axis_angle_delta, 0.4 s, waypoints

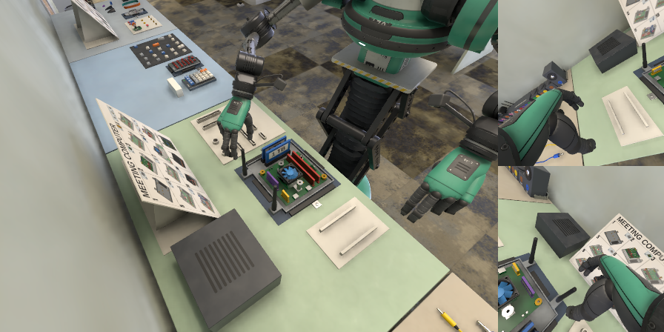R 533 -106 153, 2 11 -99, 97 23 4, 72, tips 15 3 124, 23 92 126, 6 89 125, -10 41 66, -21 39 60. L 413 328 212, 0 -1 -100, -100 1 0, 68, tips 15 -5 125, 23 -88 126, 6 -89 126, -10 -40 66, -21 -39 59. Base. Camera 846 295 703, -39 -47 -79, -72 69 -5

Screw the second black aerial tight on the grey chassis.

right position: 0.0 0.0 0.0; rotation: 0.96 0.26 0.00 8.7; gripper: 3.7; thumb: 0.0 1.8 0.0; index: 0.0 -1.9 0.0; middle: 0.0 -2.0 0.0; ring: 0.0 0.0 0.0; little: 0.0 0.0 0.0
left gripper: 6.8; thumb: 0.0 0.0 0.0; index: 0.0 0.0 0.0; middle: 0.0 0.0 0.0; ring: 0.0 0.0 0.0; little: 0.0 0.0 -0.1
